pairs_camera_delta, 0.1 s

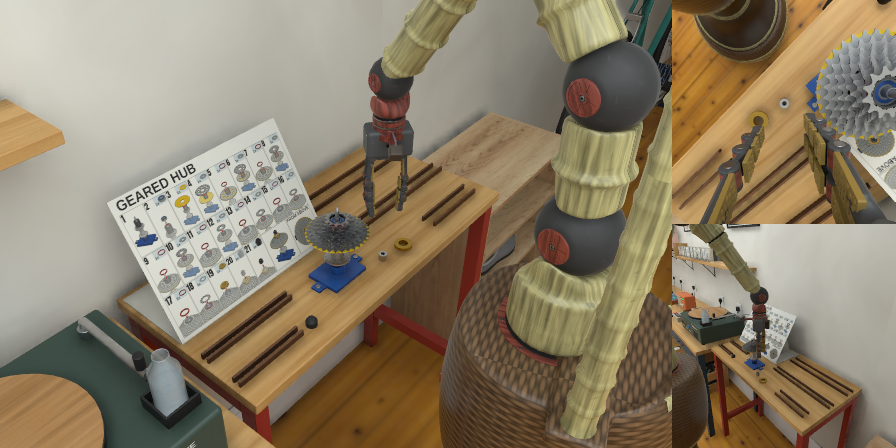R 102 -46 1346, 0 80 60, -99 9 -11, 48. Base. Camera 919, -1 -80 -60

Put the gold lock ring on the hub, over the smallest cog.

position x=+21 y=+14 z=+26 rotation rx=+0.4 ry=-7.1 rz=-5.6 | base forward=+0 left=+0 turn_left=+0.0
